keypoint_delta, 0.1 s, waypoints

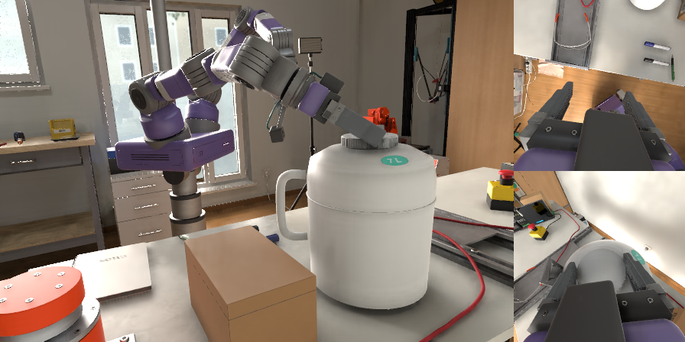R 183 72 559, 83 54 -15, -18 0 -98, 86. L 116 53 1038, 15 94 -31, -90 0 -44, 94. Camera 1134, -1 22 97, 100 5 0

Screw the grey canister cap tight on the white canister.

R500499500498502486500500509 L500501500
